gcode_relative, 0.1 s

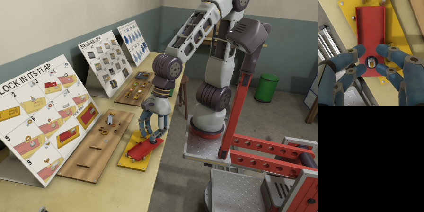R 548 323 63, 11 22 -97, 90 -43 0, 15, tips 18 -16 147, 18 16 147, -18 15 146, -18 -16 147. Base. Camera 440 942 539, 12 -86 -49, -98 -19 8

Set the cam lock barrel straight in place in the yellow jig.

G91 G1 X0.0 Y0.0 Z-2.6 A0.0 B0.0 C0.0 S15.7
